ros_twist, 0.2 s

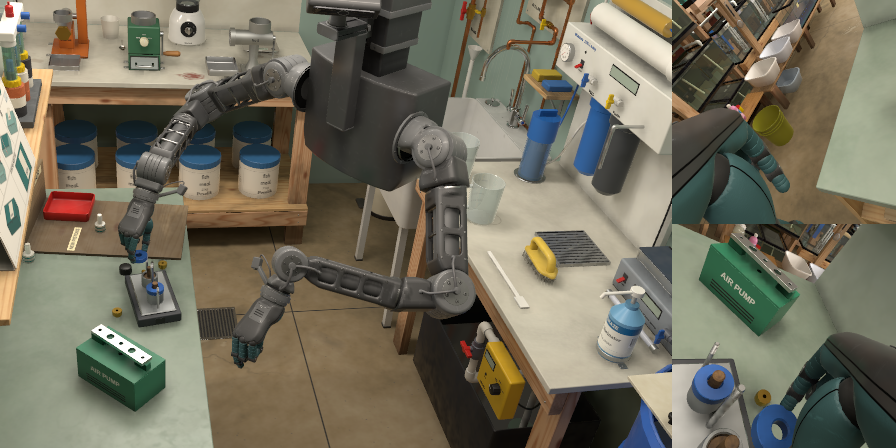R 472 -301 135, -1 -1 -100, 92 39 -1, 23, tips 15 21 124, 15 73 125, 6 44 64, -10 42 57. L 553 201 188, 1 1 -100, -98 -18 -1, 16, tips 15 -25 124, 15 -69 126, 7 -43 74, -10 -40 66. Base. Camera 1422 1078 1342, -66 -52 -54, -68 73 12

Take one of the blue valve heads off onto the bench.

right_twist: {linear: {x: 0.124, y: -0.079, z: -0.168}, angular: {x: 0.00, y: 0.00, z: 0.00}}
right_gripper: {position: 0.008}
right_thumb: {thumb_x: 0.000, thumb_y: 0.000, thumb_z: 0.000}
right_index: {index_x: 0.000, index_y: 0.000, index_z: 0.000}
right_middle: {middle_x: 0.000, middle_y: 0.000, middle_z: 0.000}
right_ring: {ring_x: 0.000, ring_y: 0.004, ring_z: -0.005}
left_twist: {linear: {x: 0.000, y: 0.000, z: 0.000}, angular: {x: 0.00, y: 0.00, z: 0.00}}
left_gripper: {position: 0.015}
left_thumb: {thumb_x: 0.000, thumb_y: 0.000, thumb_z: 0.000}
left_index: {index_x: 0.000, index_y: 0.000, index_z: 0.000}
left_middle: {middle_x: 0.000, middle_y: 0.000, middle_z: 0.000}
left_ring: {ring_x: 0.000, ring_y: 0.000, ring_z: 0.000}
cmd_vel: {linear: {x: 0.000, y: 0.000}, angular: {z: 0.00}}
